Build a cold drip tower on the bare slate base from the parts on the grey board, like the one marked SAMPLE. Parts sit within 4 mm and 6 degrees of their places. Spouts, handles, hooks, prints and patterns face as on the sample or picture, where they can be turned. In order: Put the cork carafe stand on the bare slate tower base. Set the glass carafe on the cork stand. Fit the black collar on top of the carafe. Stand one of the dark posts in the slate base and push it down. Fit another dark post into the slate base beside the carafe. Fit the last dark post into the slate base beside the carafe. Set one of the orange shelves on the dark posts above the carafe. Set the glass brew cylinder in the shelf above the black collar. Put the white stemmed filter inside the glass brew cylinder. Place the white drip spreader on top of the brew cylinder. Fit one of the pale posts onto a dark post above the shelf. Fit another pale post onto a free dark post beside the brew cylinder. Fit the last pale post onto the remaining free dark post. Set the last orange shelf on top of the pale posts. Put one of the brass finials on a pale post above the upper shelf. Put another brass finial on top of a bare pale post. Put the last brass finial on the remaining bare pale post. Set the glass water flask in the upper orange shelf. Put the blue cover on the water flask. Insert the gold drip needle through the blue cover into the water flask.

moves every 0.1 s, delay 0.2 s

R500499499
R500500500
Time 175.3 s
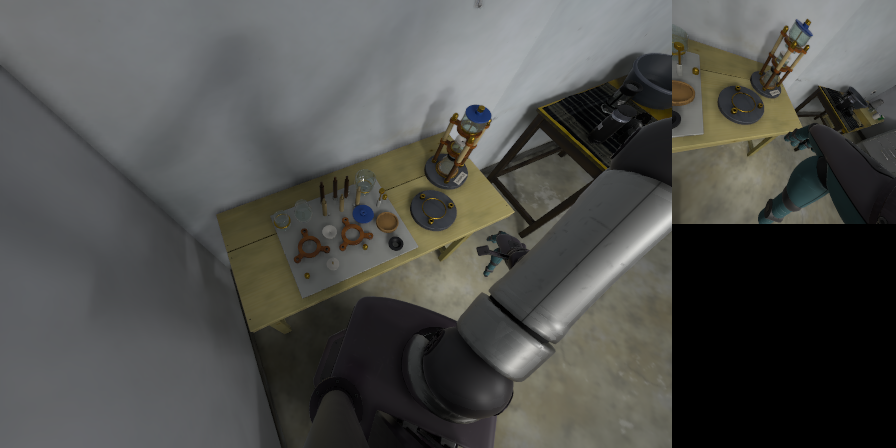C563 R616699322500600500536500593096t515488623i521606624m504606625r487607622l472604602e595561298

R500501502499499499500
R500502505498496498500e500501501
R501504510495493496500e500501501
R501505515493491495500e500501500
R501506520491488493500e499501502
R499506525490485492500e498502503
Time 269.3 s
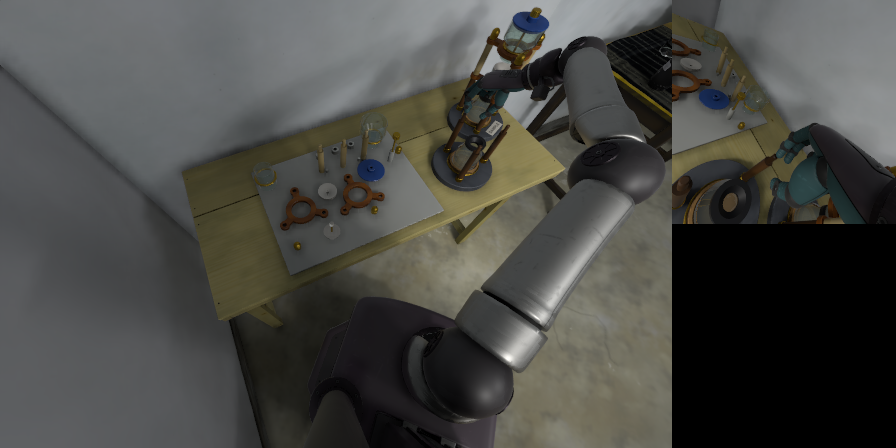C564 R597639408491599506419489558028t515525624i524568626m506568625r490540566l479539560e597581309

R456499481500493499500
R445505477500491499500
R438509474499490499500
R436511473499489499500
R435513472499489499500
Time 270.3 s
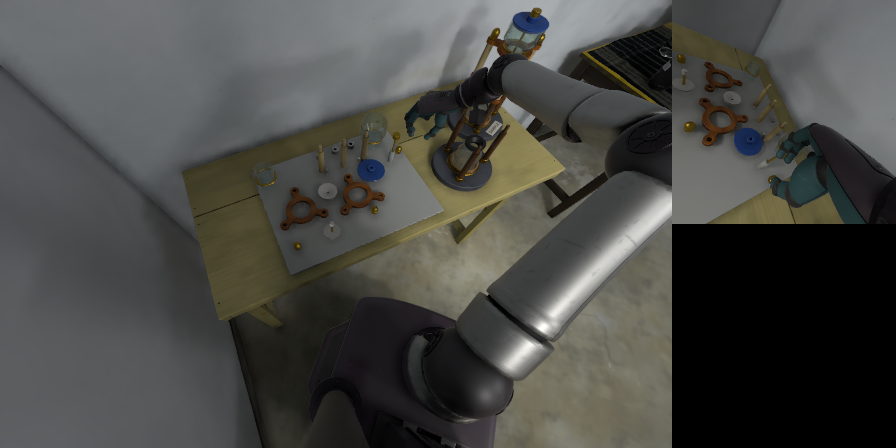C563 R554645392493600503407493537027t515526624i524568626m506568625r490540566l479539560e592563302

R436516473500490498500
R437517473500490499500
R437517473500489499500
R437518473500489499500
R437518473500489499500
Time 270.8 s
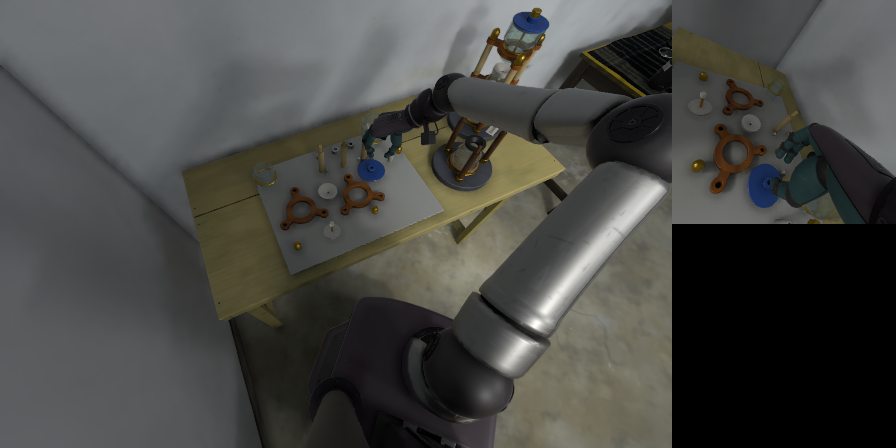C563 R526653381496600501402495522027t515526624i524568626m506568625r490540566l479539560e584560305

R437518473500490499500
R438518473500490499500
R438519472500490499500
R438520473500490499500
R438521473500490499500
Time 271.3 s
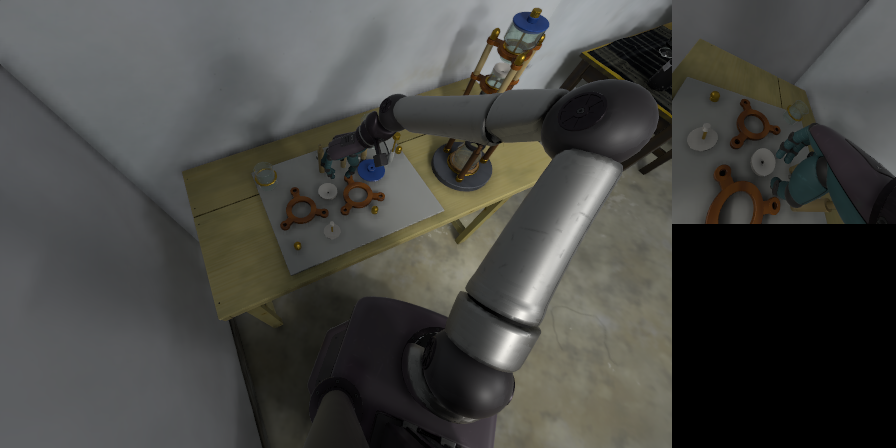C563 R499661370498600500400498506027t515526624i524568626m506568625r490540566l479539560e574561312

R440522474501490499500
R442522474501490499500
R450522477501491499500
R459520482500493499500
R473518488
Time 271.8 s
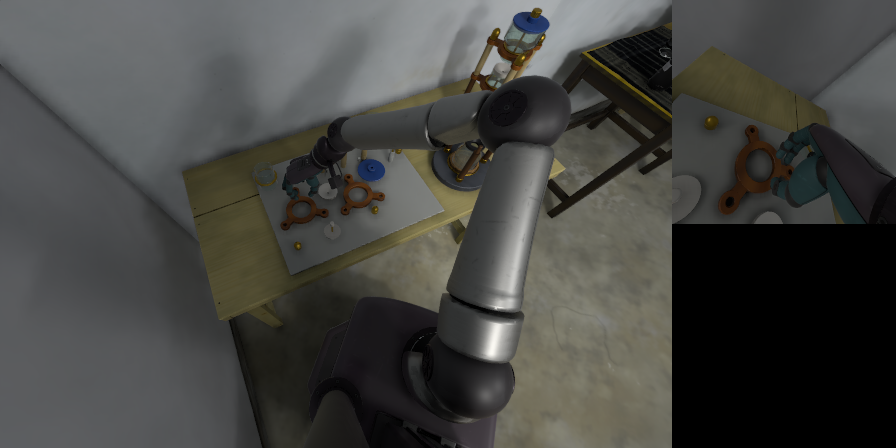C563 R473671359500600500400500491027t515526624i524568626m506568625r490540566l479539560e558566320

R483516492500497500500
R493510496
hold
R500500499
hold
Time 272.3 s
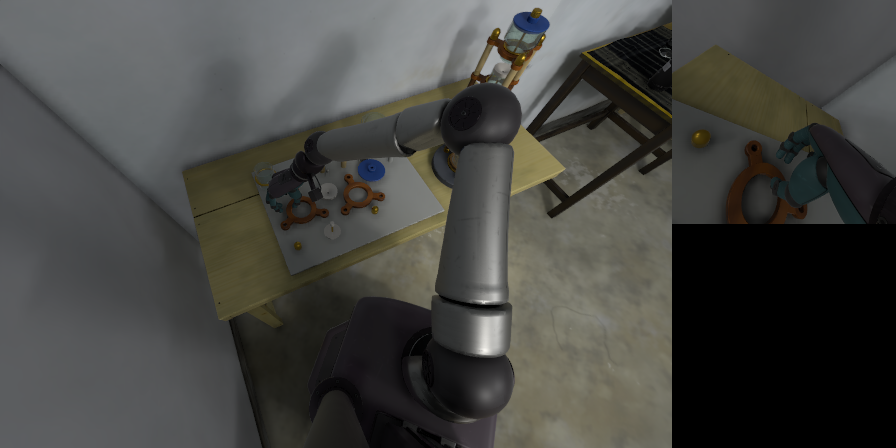C563 R463678355501600500401501485027t515526624i524568626m506568625r490540566l479539560e549572325

hold
R501504498
R501509498t500504500i500494500m500495500
R501513498
R501514498i500494499m500495500
Rt500503500i500494499m500495500
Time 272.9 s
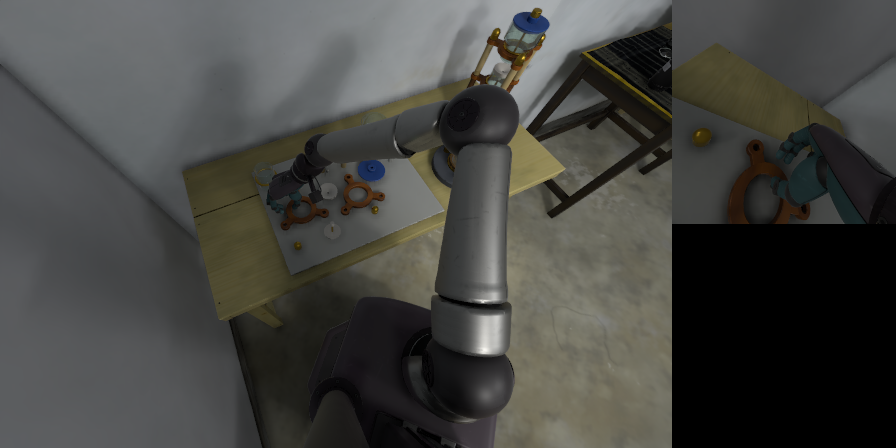C563 R463680354500600500401500485023t515528624i524565626m506566625r490540566l479539560e549573326

R501504499t500503500i500495500m500495500
R500500499t500503500m500495500
Rt500501500i500502500m500495500
Rt500499500m500495500
Rt500503499i500497499m500499499
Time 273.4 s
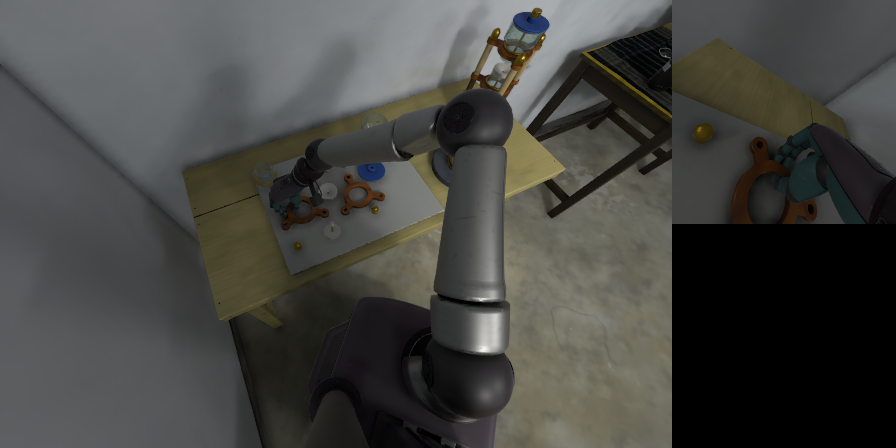C563 R463683354500600500401500485013t515531624i524558626m506559625r490540566l479539560e548575327

Rt501509498i499493499m500497498r500500498l500500498
Rt501515496i499491498m500495497r500500497
R501500499l501500497
Rt501514496i498492497m499494497r500500497l501500497
Rr500500497
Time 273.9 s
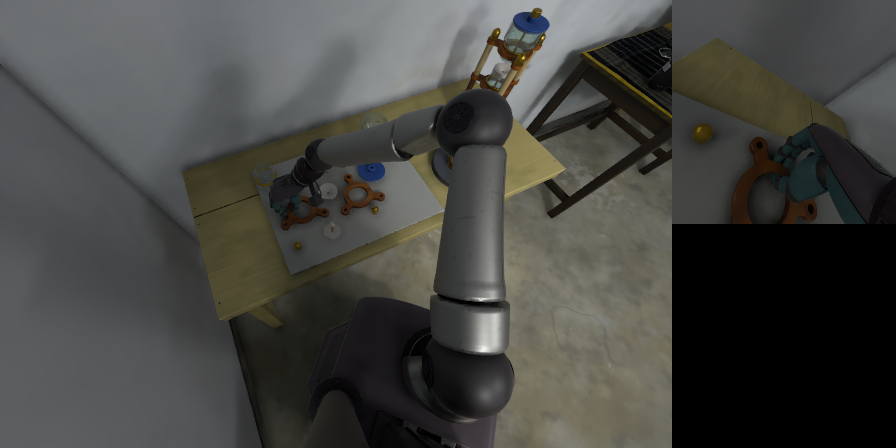C563 R463683354500600500401500485011t515532624i524558626m507558625r490540564l479539558e548575327

R501499499r500500497l500500498
R502493499r500500497l500500498
R504485500500501500500
R512475503500505501500r500500497l500501498
R523469508500509501500
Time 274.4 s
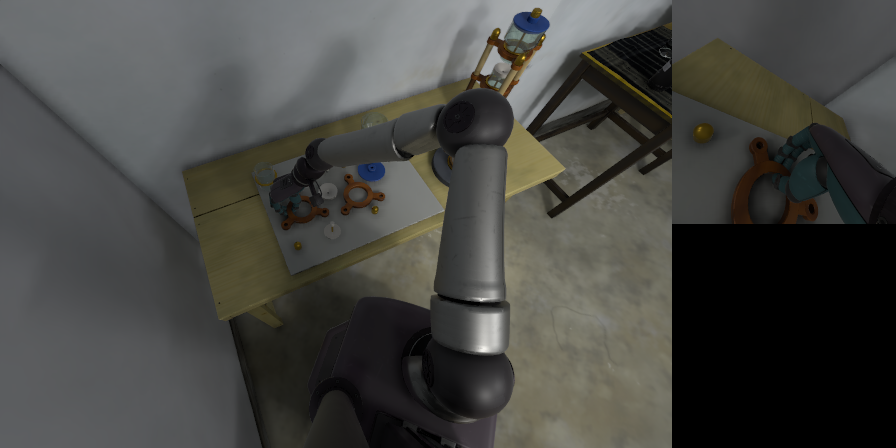C563 R463682354500600500401500485010t515532624i523557625m506557625r491540560l479539554e548575327

R537466513500513500500
R548466517500517500500r499501499l500501498
R555467520500520500500
R558470521500521500500
R559472522500521500500m500495498r500501499l500501499
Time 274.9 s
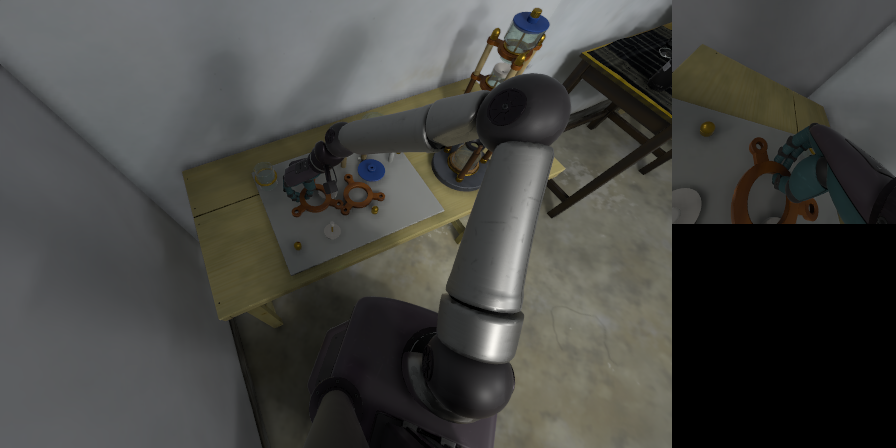C563 R476669359500600500400500502010t515532624i523557625m506557625r490541557l479541552e557565320

R560474522500521500500
R561476522500522500500
R561477522500522499500r500502499
R561478521500522499500
R561478521500522500500
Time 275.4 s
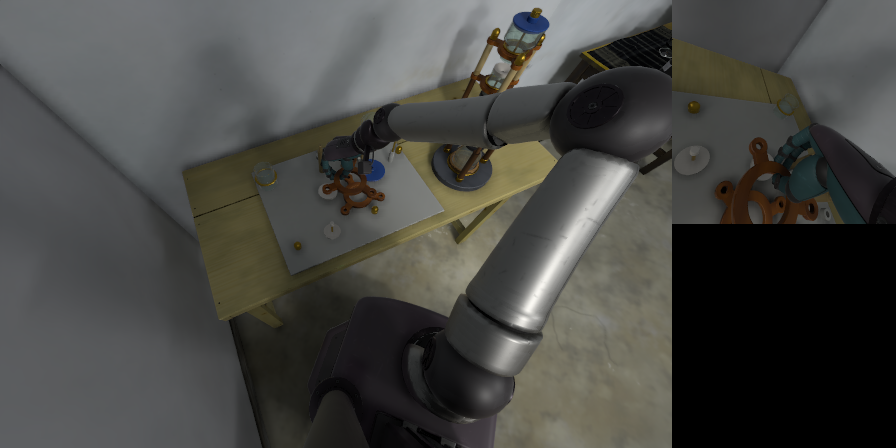C563 R502658369499600500406499534010t515532624i523557625m506557625r490542556l478542551e570554307

R562479522500523500500
R563480523500523500500
R563481523500523500500
R562481522500522500500
R563482522500522500500
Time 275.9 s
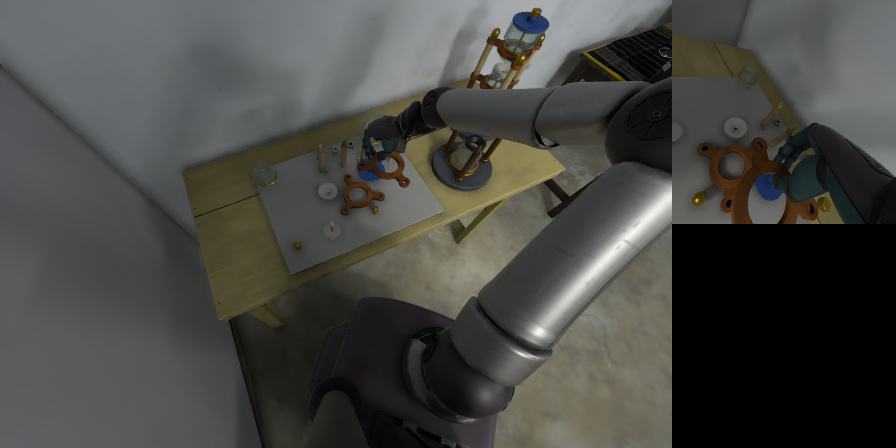C563 R528649379499600500422500563010t515532624i523557625m506557625r490543556l478542550e576548296

R563483522500522499500
R563484523500523499500
R563484523500523499500
R563485523500523500500
R563486523500523500500
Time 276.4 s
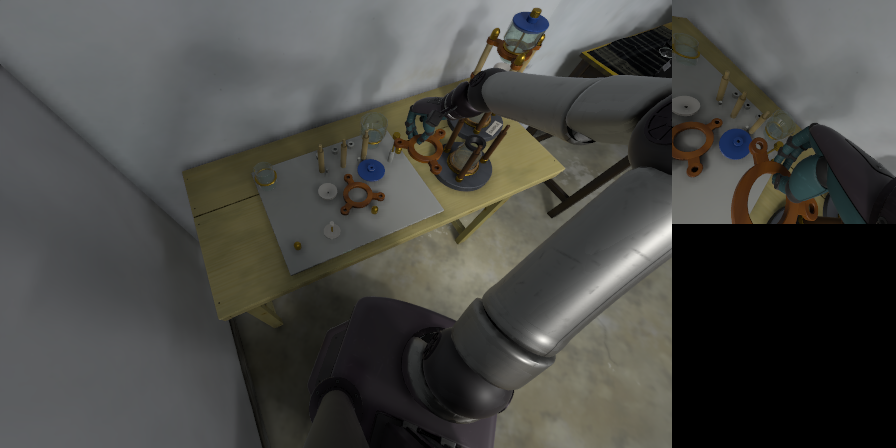C563 R555642389500600500448500585010t515532624i523557625m506557625r490543556l478542550e577545292

R563488523501523500500
R563490523501523499500
R561492522500522499500
R559494521500521499500
R551499518500519500500
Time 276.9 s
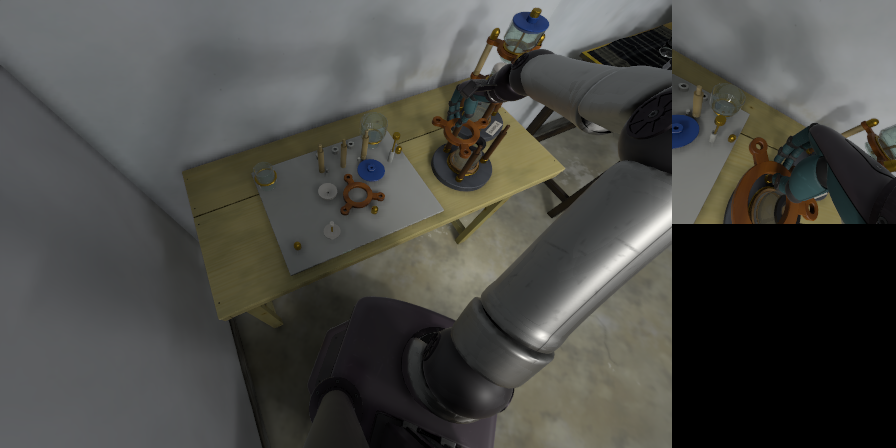C563 R583637400499600500480500598010t515532624i523557625m506557625r490543556l478542550e577547294

R542502515501516500500
R529507510500511500500
R518509506500507499500
R509508502
hold
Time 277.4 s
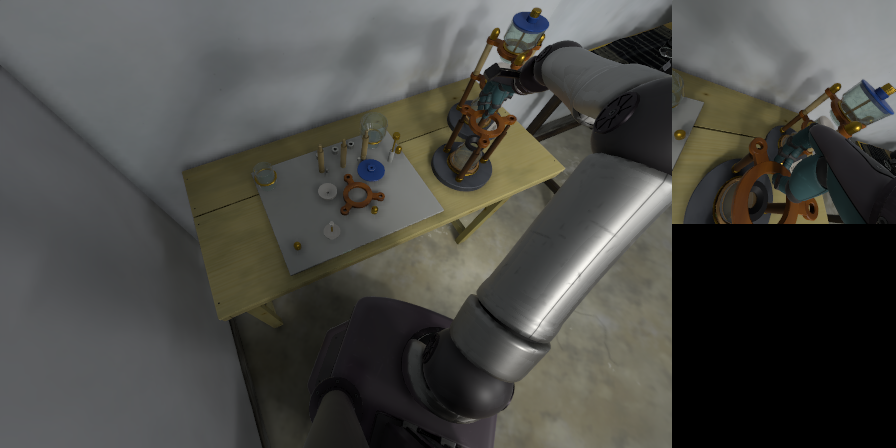C563 R602638407499600500504500600010t515532624i523557625m506557625r490543556l478542550e578552301

hold
hold
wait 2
R499501500499501501500
R499503500498503502500
R499505500
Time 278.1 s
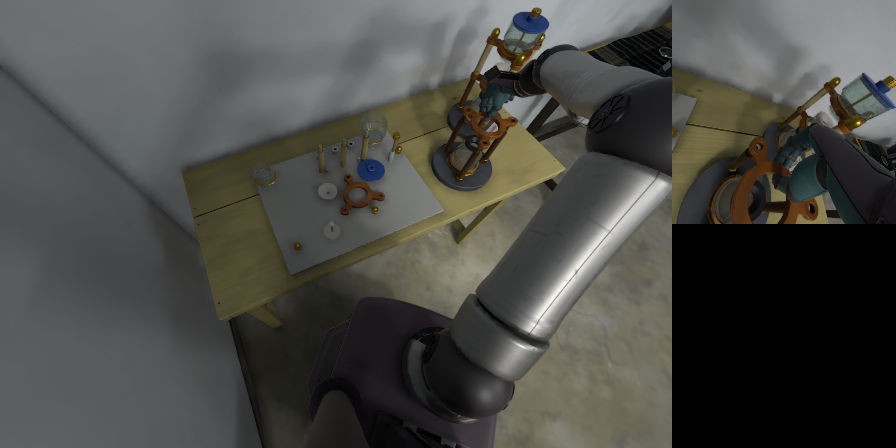C563 R603640407500600500506500600010t515532624i523557625m506557625r490543556l478542550e578554302

R500505500498501501500
R500506499
R500506499
R500507499500500500500
R500506499
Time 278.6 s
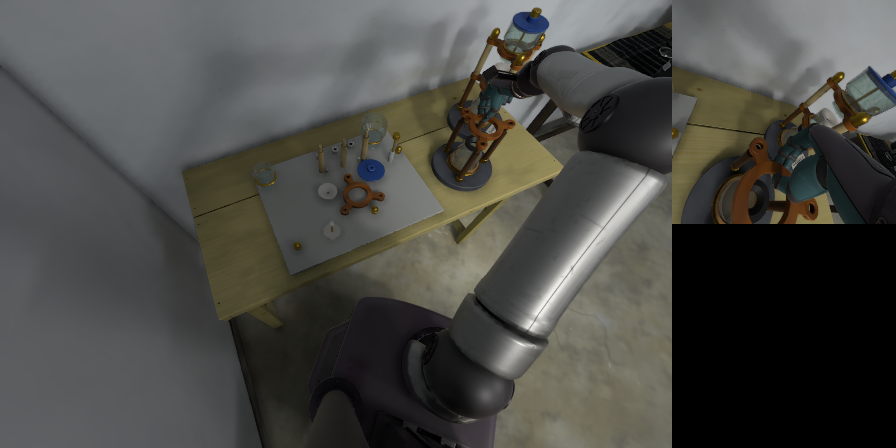C563 R603642407498600497508503600010t515532624i523557625m506557625r490543556l478542550e578555304

R500506499
R500506499
R500506499
R500506499
R500506499
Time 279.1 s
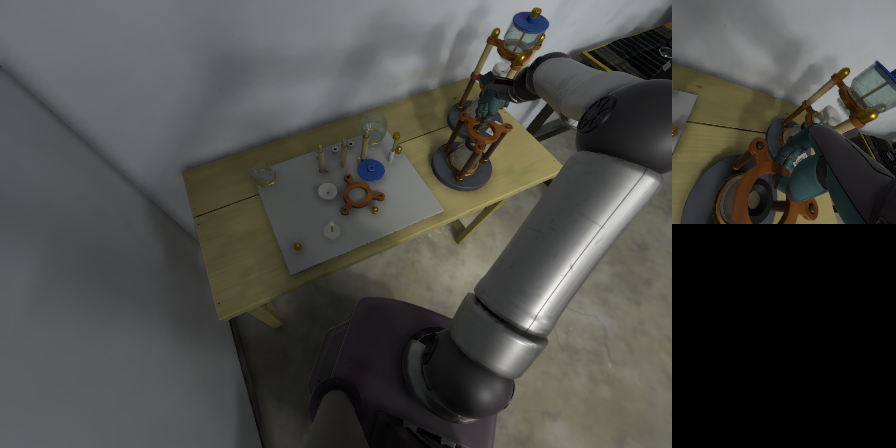C563 R603645407498600497508503600010t515532624i523557625m506557625r490543556l478542550e578556305

R500506499
hold
hold
Rm500496499
hold
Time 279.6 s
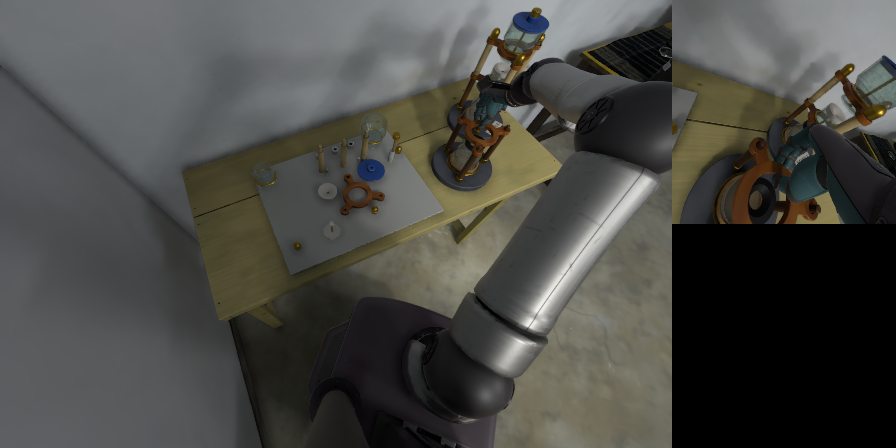C563 R603648408498600497508503600010t515532624i523557625m506557625r490543556l478542550e579557305

hold
Rt501507498i499496499m500498499
R500499499t500499500i500499500m500500499
Rt500498500i500502500m500502500
Rt500496500i500504500m500504500
Rt500494500i500509500m500509500r500499502l500499501
Ri500508500r500496503l501498505
Rt500499500m500505500r500499505l500499504
R500498499r500499504l501498504
R500492499r500501505l500499504
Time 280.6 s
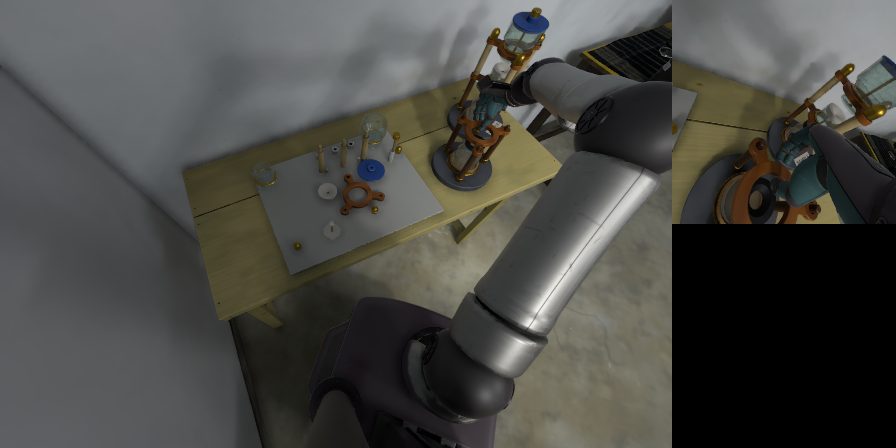C563 R603648408498600497508503600026t514525624i523566625m506566625r490541558l478540553e579557306

R499484499t500495500i500506500m500506500l501499504
R496475498500499500500t500483500i500518500m500518500r500500503l500500503
R490471497500497500500t500480500i500520500m500520500r500500502
R476474495501493500500l500500501
R460482492501489500500r500499501e487484490
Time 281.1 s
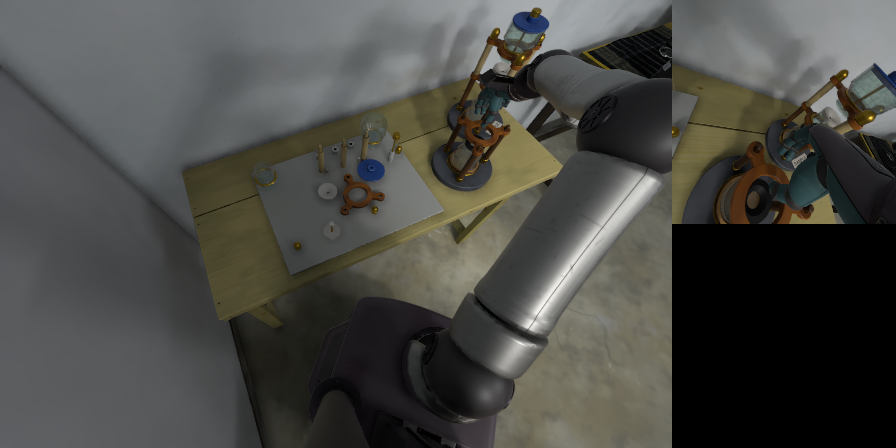C563 R602642407498600497508503600047t514516625i523578626m506578625r490541564l479539559e578556304

R444491490500485500500r500499501
R436497488500482500500
R432501487500481500500
R431503487501481500500
R431505487501481500500
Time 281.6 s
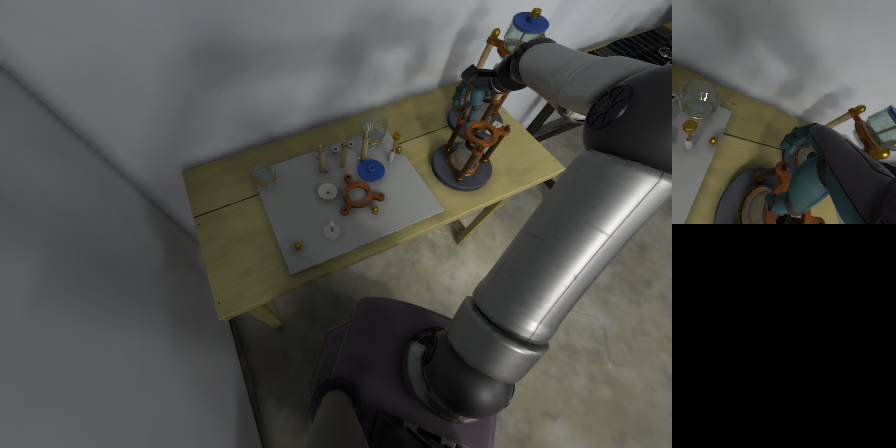C563 R583637404499600497488502599068t514505624i523588625m506588625r490540566l479539559e573549300

R432506487500481500500
R432507487500481500500
R432506488500481500500
R432508487500481500500
R432508487500481501500
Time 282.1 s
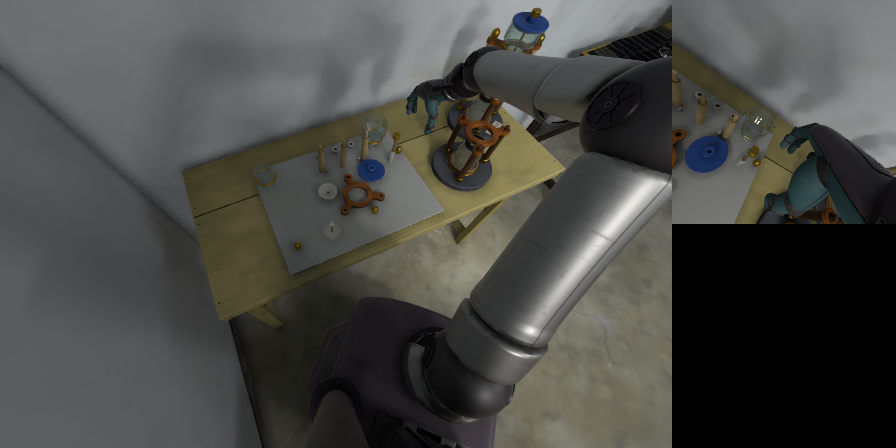C563 R553639399500600498461502592068t514505624i523588625m506588625r490540566l479539559e568546298

R432508487501481501500
R432508487501481501500
R432508487501481500500
R432509487500481500500
R432509488500481500500
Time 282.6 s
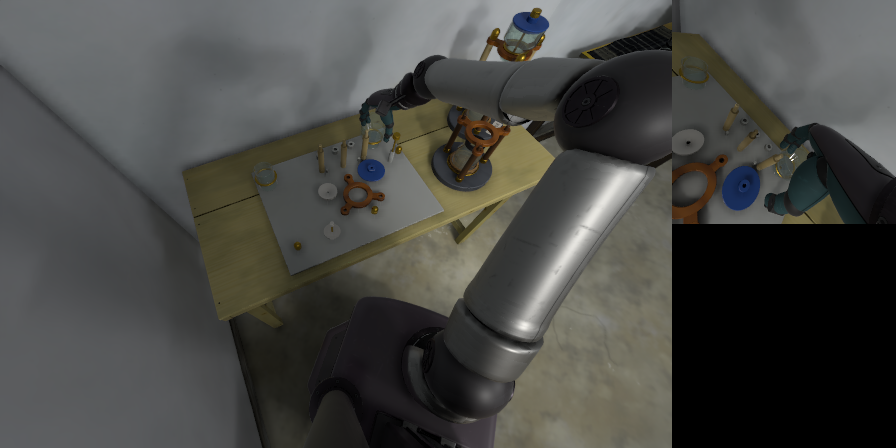C563 R523643394500600499436501577068t514505624i523588625m506588625r490540566l479539559e564547301

R433510488500481501500
R432510487501481501500
R433510487501481501500
R432511487501481500500
R433512488501481500500
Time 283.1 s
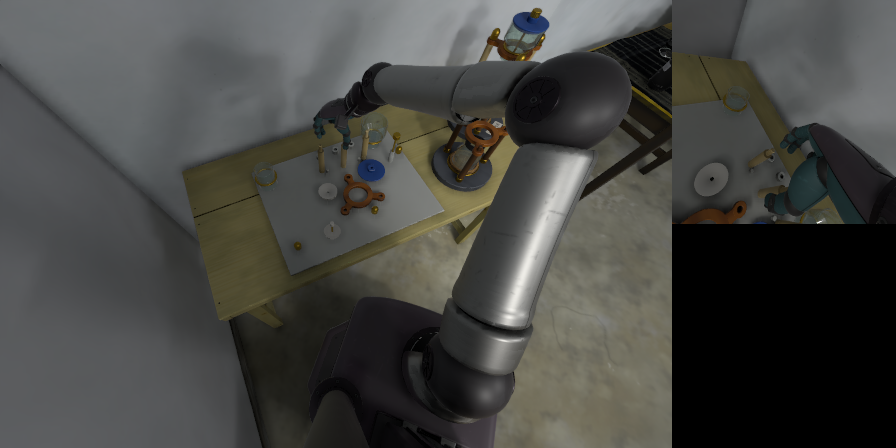C563 R494648389501600499417501556068t514505624i523588625m506588625r490540566l479539559e557552309

R433513488501481501500
R434513488501481501500
R437514487500482501500
R441515488500483500500
R450515490500486500500
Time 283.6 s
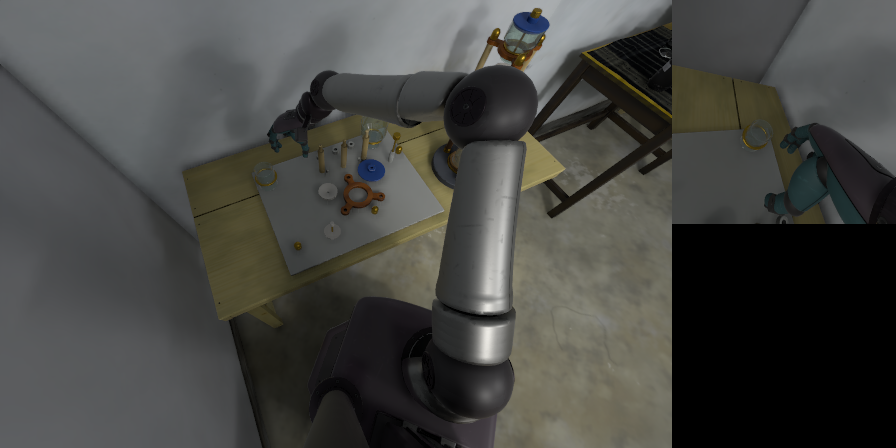C563 R464653385500600500405500530068t514505624i523588625m506588625r490540566l479539559e545561318

R461514492501489501500
R474513494501493501500
R484512496501496501500
R492508498500498500500
hold
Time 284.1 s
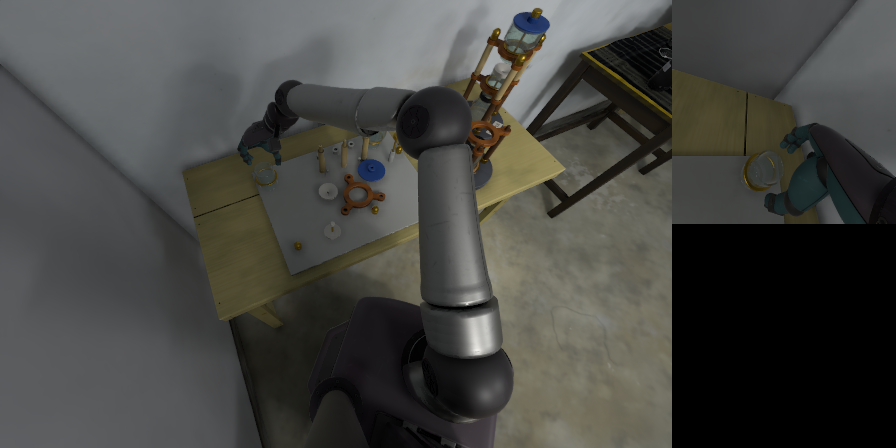C563 R446660381500600500401500512068t514505624i523588625m506588625r490540566l479539559e533572324

hold
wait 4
R502499499
hold
hold
hold
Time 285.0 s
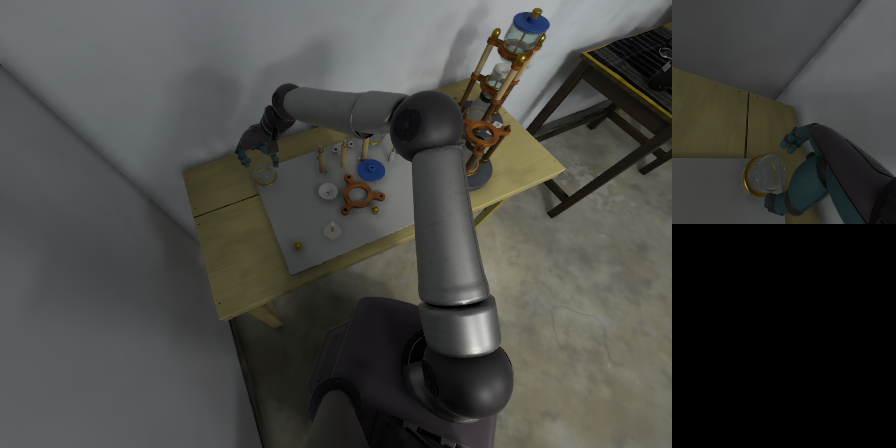C563 R445662381500600500401500511068t514505624i523588625m506588625r490540566l479539559e531575325

R501502497
R501506496500500501500
R501512496
R501516497t501506500i500495500m500495500
R501516498
R501513499m500495500
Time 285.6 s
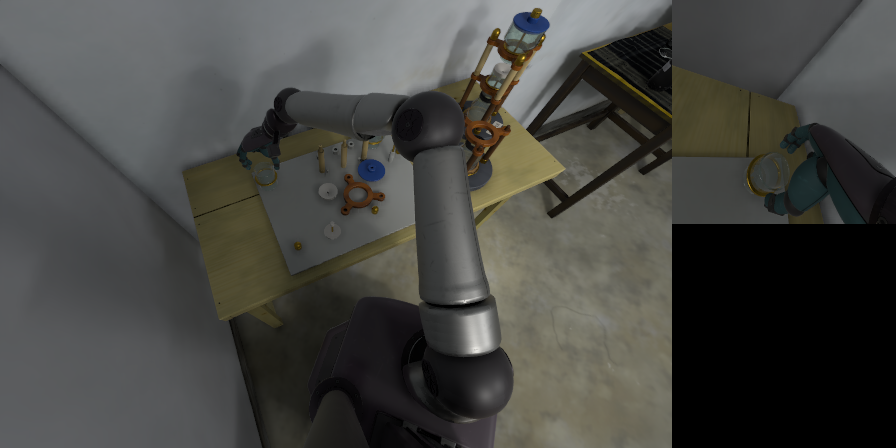C563 R445665381500600500401499511067t514506624i523588625m506588625r490540566l479539559e532575326

R500507499t500505500i500495500m500495500
R500503499i500495500m500495500
Rt500504500i500495500m500495500
Rt500503500i500499500m500499500
Rt500510499i500497499m500497499r500500498l500500498
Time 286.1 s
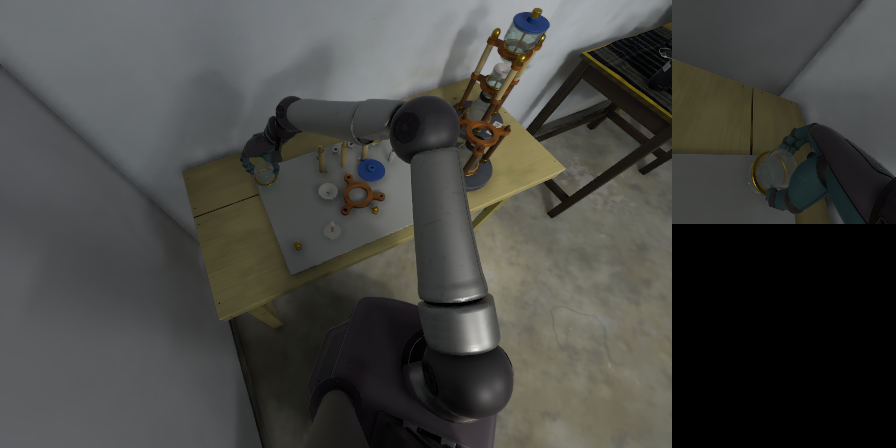C563 R445669380499600500401499511054t515512624i524581626m506580625r490540566l479539559e531578327

Rt501517498i500494499m500494498r500500497l501500497
Rt501518497i499492499m500493498
Rt501518497i499490499m500491498r500500497l501501497
Rr500500497
Rt501517498l500500498
Rr500500497l500500498
R501498499
R501492499r500501497l500501498
R501483499
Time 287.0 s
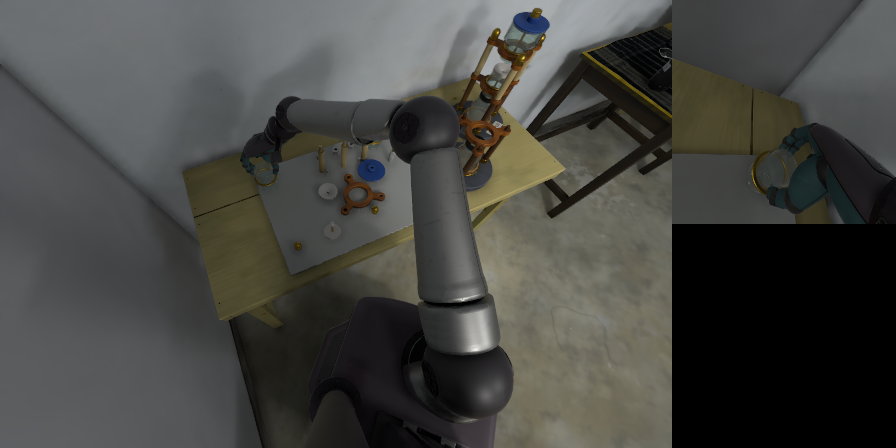C563 R445669380499600500401499511051t515514624i524580625m506580625r491540560l479540554e531578327

R503468499
R507456500r499501499l500501499
R518446501500501500500
R529443502500502500500
R543448503500504500500r500501499l500501499
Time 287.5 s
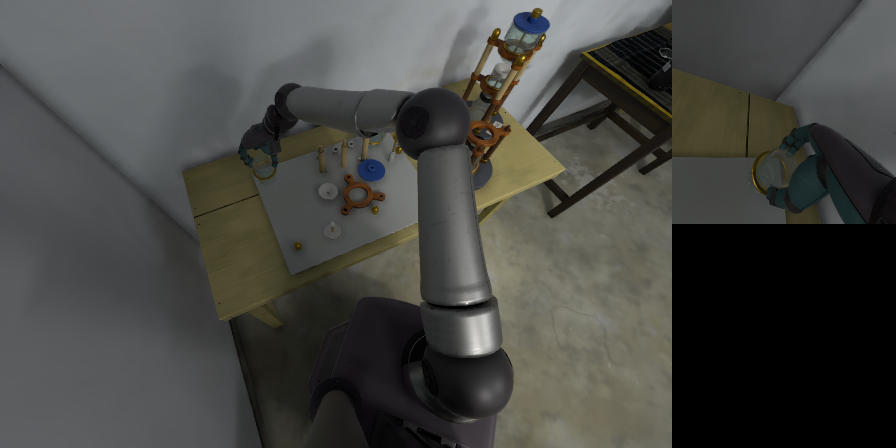C563 R447659381499600500401499511051t515514624i524580625m506580625r490541557l478541552e533573325

R553455504500504500500
R561464506500505500500
R564470506500505500500
R566476506500505500500
R567479506500505500500e532483481
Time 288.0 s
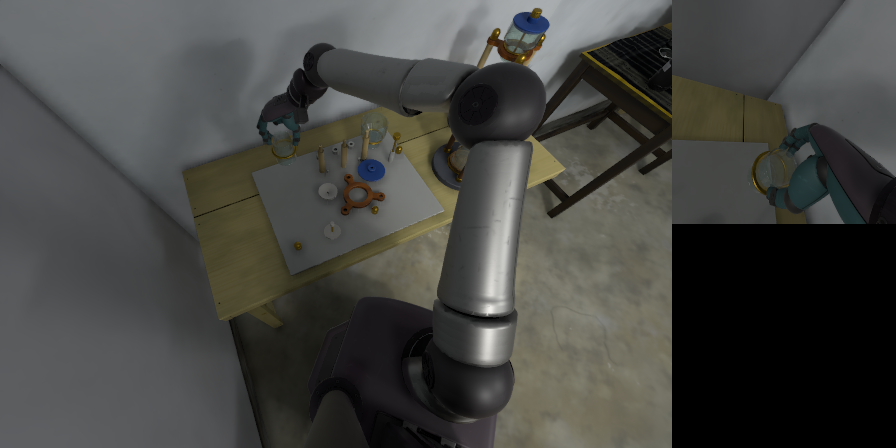C563 R466639383499600501401499517051t515514624i524580625m506580625r490542556l478542551e546560317

R568482506499505500500
R569484506499505499500
R570486507500506499500
R570488507500506499500
R570489506500506500500
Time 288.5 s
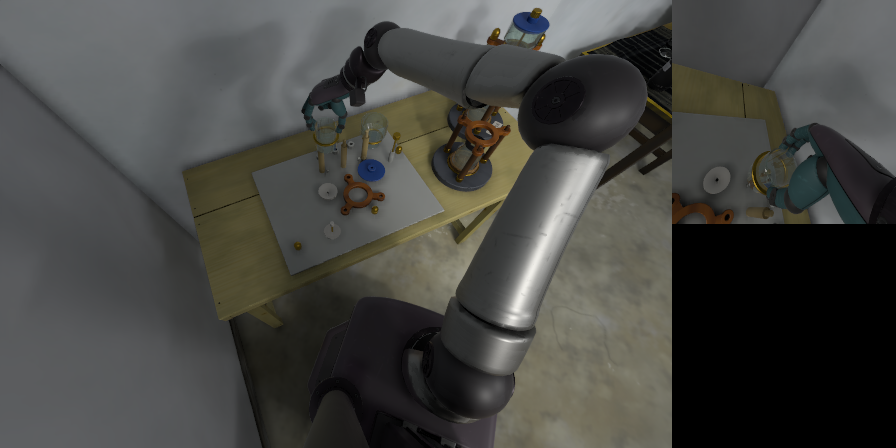C563 R495631386499600500403499524051t515514624i524580625m506580625r490542556l478542551e561552308

R569490506500505500500
R570491507500505500500
R570492507500505500500
R570494507499506500500
R570494506500506500500
